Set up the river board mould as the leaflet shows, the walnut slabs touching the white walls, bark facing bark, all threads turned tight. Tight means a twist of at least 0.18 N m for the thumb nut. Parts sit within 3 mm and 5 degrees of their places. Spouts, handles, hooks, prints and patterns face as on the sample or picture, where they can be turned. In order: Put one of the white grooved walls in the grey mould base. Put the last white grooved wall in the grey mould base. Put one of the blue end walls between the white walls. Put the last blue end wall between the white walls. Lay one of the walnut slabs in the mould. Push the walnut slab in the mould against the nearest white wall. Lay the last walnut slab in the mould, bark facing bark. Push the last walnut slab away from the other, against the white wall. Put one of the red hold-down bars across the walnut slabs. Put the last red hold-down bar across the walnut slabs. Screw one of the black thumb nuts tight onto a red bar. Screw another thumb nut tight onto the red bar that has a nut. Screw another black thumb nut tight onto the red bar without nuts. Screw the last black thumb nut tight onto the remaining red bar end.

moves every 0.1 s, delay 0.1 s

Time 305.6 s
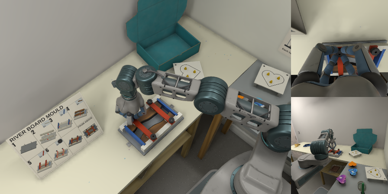C556 R487745389500600499600500493018t500482657i519500656m500519657r482500656e556674367

R500499500500507500500
R500499501501507500500e499504498
R497499503501507500500
R497499503500507500500t500513494i481500490m500478488r520500489
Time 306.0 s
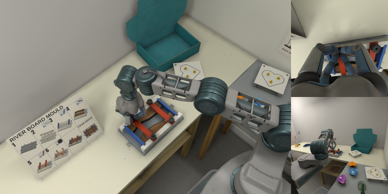C556 R487745389500600500598500482019t500481657i519500656m500519657r481500656e556675367

R500499501500508500500t500514493i479500488m500475485r523500487
R501499500500508501500t500516492i476500486m500472483r526500485
R501499500499508501500t500517491i475500485m500471482r527500484
R501499500499507500500
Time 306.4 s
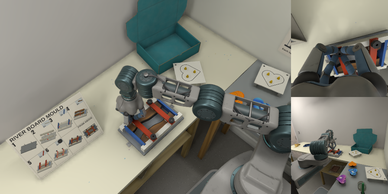C556 R487745389500600500596500471018t500482657i519500656m500519657r481500656e555683366

R500499500500507500500t500512494i482500490m500479488r519500489
R500499500500518500500t500506497i491500495m500489494r510500495
R500499500500536500500t500501500i499500500m500499500r501500500
R500499500500537500500t500498500i502500500m500502500r498500500
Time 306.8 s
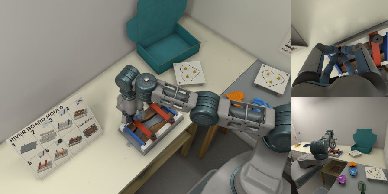C556 R487745389500600500590500457019t500481657i519500656m500519657r481500656e554691365

R500500500501520499500t500496500i504500500m500503500r496500500
R500500500t500490500i510500500m500510500r490500500
Rt500490500i510500500m500511500r489500500
Rt500493500i507500500m500507500r493500500
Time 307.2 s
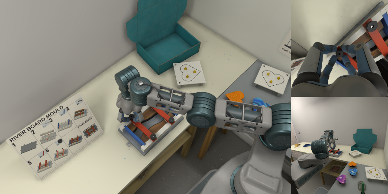C556 R487745389500600500571500429033t500474657i526500657m500526657r474500657e550689363

R500500500500499500500i503500500
R500500500500484500500e499502500
R500500500500463500500e498502500
R500500500500451500500
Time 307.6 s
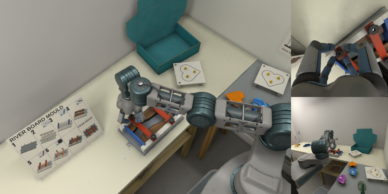C556 R487745389500600500582500442043t500469657i531500657m500531657r469500657e550689363

R500500500500448500500
R501500500500447500500
R500500500500447501500
R500499500500447501500
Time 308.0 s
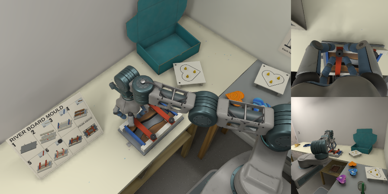C556 R487745389500600500600500506043t500469657i531500657m500531657r469500657e552689363

R501499500499448500500
R500500500499456500500
R500500501500468500500
R500500500500475500500
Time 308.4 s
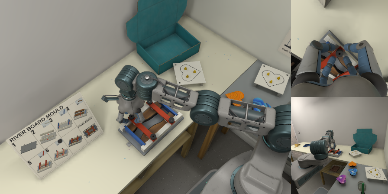C556 R487746389500600500565500576043t500469657i531500657m500531657r469500657e554691366

R500499500500477500500
R499500501500474500500
R500500501500463501500
R500500500500453501500
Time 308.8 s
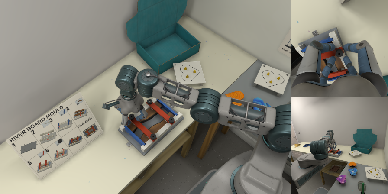C556 R487745390500600500531500595043t500469657i531500657m500531657r469500657e555690367

R500500499500448500500
R500500500500447500500
R500500500499448500500
R500500500499448500500e500492495
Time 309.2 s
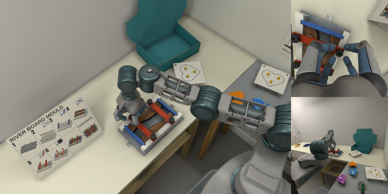C556 R487745389499600500456499590043t500469657i531500657m500531657r469500657e555690370

R500501500500448500500
R501499499500446500500
R501500501500446500500
R500500501500447500500
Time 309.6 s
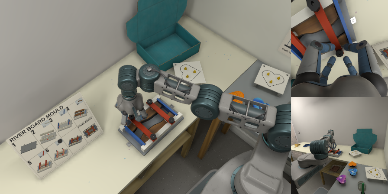C556 R487745389500600500405500532043t500469657i531500657m500531657r469500657e555688370

R500500500500448500500e500500495
R500500500500448500500
R501500498500447500500
R500500500500447500500e500501494
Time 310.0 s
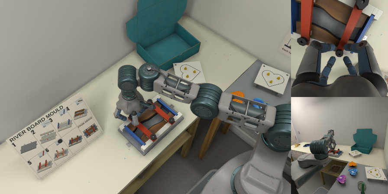C556 R487745389500600500410500456043t500469657i531500657m500531657r469500657e555688371

R500500500500447500500
R501498499500446501500
R500500502500447501500e500502494
R499501501500448500500
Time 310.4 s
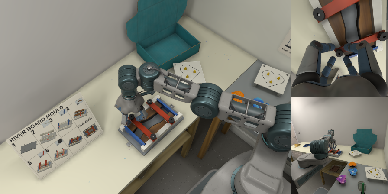C556 R487745390500600499467499405043t500469657i531500657m500531657r469500657e555688371

R500499497501446500500
R500500500501447500500t500508500i493500500m500492500r507500500
R501501501500448500500t500511500i490500500m500488500r511500500
R500500500499454500500t500512500i489500500m500488500r511500500
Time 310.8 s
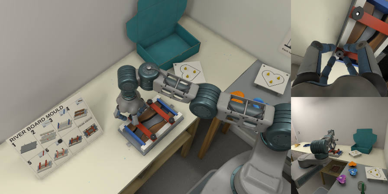C556 R487745390500600500544500410035t500473657i528500657m500527658r472500657e555689371

R500500500499473500500t500501500i498500500m500497499r502500500e503497492
Rt500506497i491500496m500490495r509500496e506483473
Rt500512493i481500490m500479488r519500490e505485480
Rt500516492i478500488m500477487r522500488e503488485
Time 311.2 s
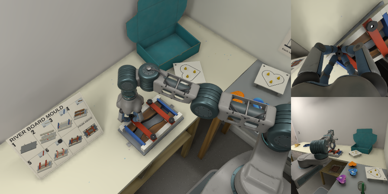C556 R487745389500600499571499430021t500479657i520500656m500519656r480500656e555688371

Rt500511494i484500492m500483491r516500491
Rm500483491
R500499500500507500500
R500499500500526500500t500512494i482500490m500481489r518500490
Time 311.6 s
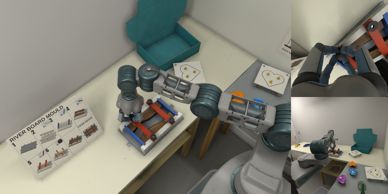C556 R487746389500600499570499429019t500481656i519500656m500518656r481500656e555688371

R500499500500544500500i483500491m500481490
R500499500501552500500
R500499500501553500500t500514492i480500488m500478487r521500488
R500499501500553500500t500516491i477500486m500475485r523500486
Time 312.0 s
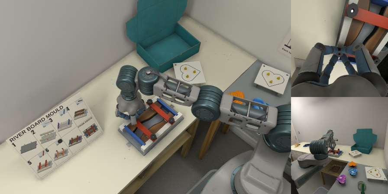C556 R487746389500600500514500401018t500481656i519500656m500518656r481500656e556687368

R500499501500553500500r524500486
R500499500500553500500
R500499500500553500500
R500499500500552500500
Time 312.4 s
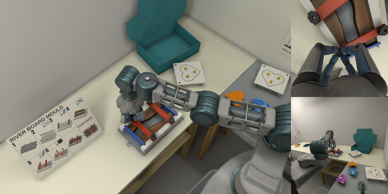C556 R487746389500600500440499420018t500481656i519500655m500518656r482500655e554691365

R500499500500552499500
R500499500500553499500e503497505
R500499500500553499500
R501498500500555500500
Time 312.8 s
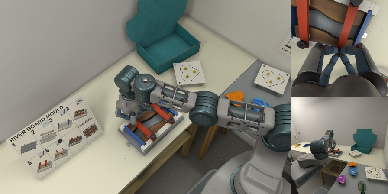C556 R487746389500600500401500484018t500481656i519500655m500518656r482500655e553690365

R501499500500554500500
R501499500500553500500e504501505
R500499500500553500500
R501499500500555500500
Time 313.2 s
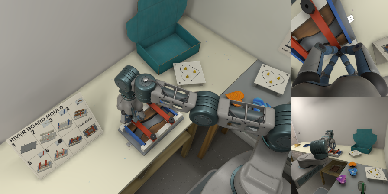C556 R487746389500600500419500558018t500481656i519500655m500518656r482500655e554690365

R500499500500554500500
R500499500500553500500
R500499500500552500500e503501503
R500499500500552500500
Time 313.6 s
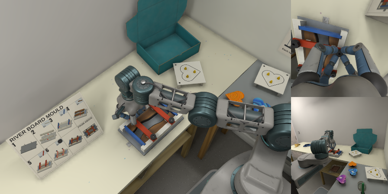C556 R487746389500600500487500599018t500481656i518500655m500518656r481500656e552690363

R500498500500553500500e509499507
R500499500499553500500
R500498500500555500500
R500499500500554500500
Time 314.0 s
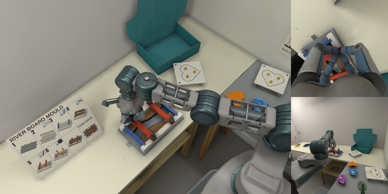C556 R487746389500600500551500586018t500481656i519500655m500518656r482500656e554690365

R500499500500553500500e505499503
R500498500500553500500
R500498500500549501500t500516492i477499487r524499485
R500499500500532501500
